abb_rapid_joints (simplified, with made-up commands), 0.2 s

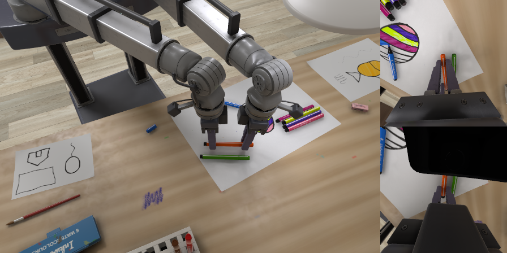R joints -21 142 183 3 -86 -37, 739 109 33, 5 7 -100, 85 -53 1, 11. L joints 2 171 175 4 -93 -124, 786 183 33, -5 -8 -100, 85 -53 0, 11. Torso joints 522. Camera 1062 -119 641, -53 27 -80, 49 87 -3
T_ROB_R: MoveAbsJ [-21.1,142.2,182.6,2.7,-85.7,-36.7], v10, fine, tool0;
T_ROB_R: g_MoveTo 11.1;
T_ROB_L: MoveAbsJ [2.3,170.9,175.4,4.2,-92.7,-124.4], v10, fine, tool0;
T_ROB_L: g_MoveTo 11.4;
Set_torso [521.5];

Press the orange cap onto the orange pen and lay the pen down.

T_ROB_R: MoveAbsJ [-21.1,141.9,182.4,2.6,-85.8,-36.7], v100, fine, tool0;
T_ROB_R: g_MoveTo 0.0;
T_ROB_L: MoveAbsJ [2.3,170.9,175.5,4.2,-92.7,-124.3], v100, fine, tool0;
T_ROB_L: g_MoveTo 0.0;
Set_torso [503.4];
